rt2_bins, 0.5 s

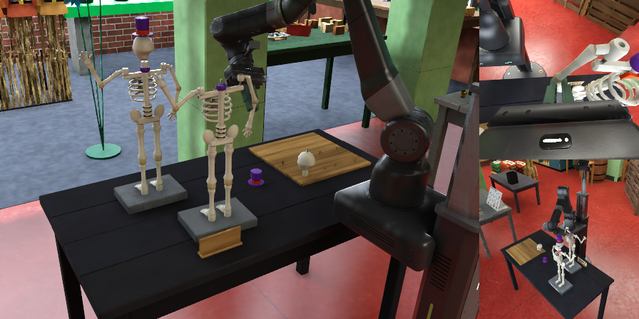R 392 253 360, -72 21 -66, 9 97 21, 9. Base. Camera -625 1006 814, 73 -52 -44, -56 -83 3

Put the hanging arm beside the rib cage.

0 129 131 122 139 127 128 255 128 128 128
